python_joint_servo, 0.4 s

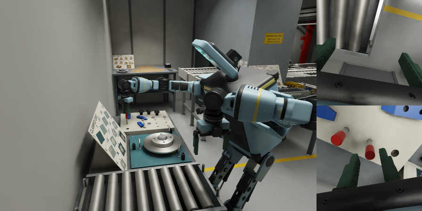R joints 109 55 -75 64 83 -99 -18, 574 -498 91, -1 0 -100, -44 90 0, 34. L joints 151 55 -111 113 -68 91 -50, 438 280 199, 0 0 -100, -97 23 0, 110. Torso joints 429. Base. Camera 886 806 622, -37 -86 -34, -92 40 -1
right.servo_j([1.898, 0.968, -1.307, 1.119, 1.442, -1.721, -0.319])
right.gripper.move(0.034)
left.servo_j([2.632, 0.964, -1.946, 1.966, -1.186, 1.594, -0.865])
left.gripper.move(0.110)
torso.move(0.429)
base.move(0.000, 0.000, 0.000)

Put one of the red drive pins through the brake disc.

right.servo_j([1.854, 0.970, -1.306, 1.123, 1.436, -1.676, -0.318])
